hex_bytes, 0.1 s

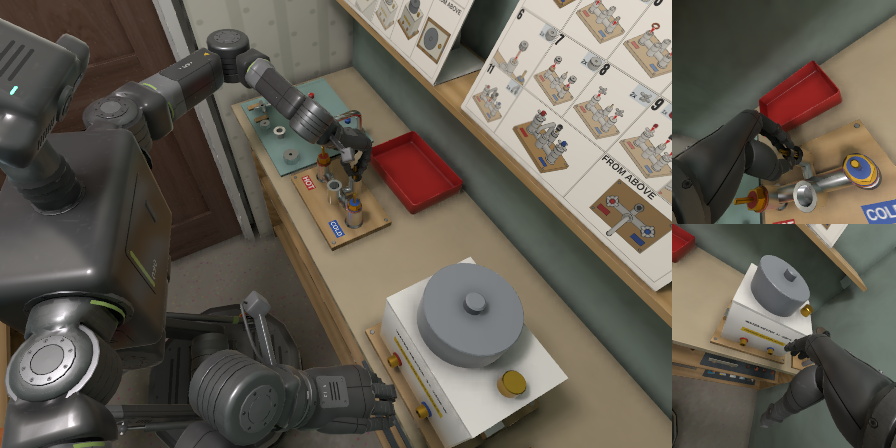R -4 598 113, 0 100 0, 99 0 17, 96, tips 15 -12 123, 21 106 124, 4 106 125, -13 107 122, -28 104 102. L 34 730 670, 0 100 0, -82 0 -57, 10, tips 15 -33 125, 24 -57 126, 6 -58 125, -10 -43 56, -22 -42 51. Base. Camera 834, -2 82 57, 100 2 0

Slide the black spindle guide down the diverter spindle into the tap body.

8008008008008008000008008008008008008008008008008008008008008008008037F7833800800800FFF800800800800800800800800800800800800800800800800800800
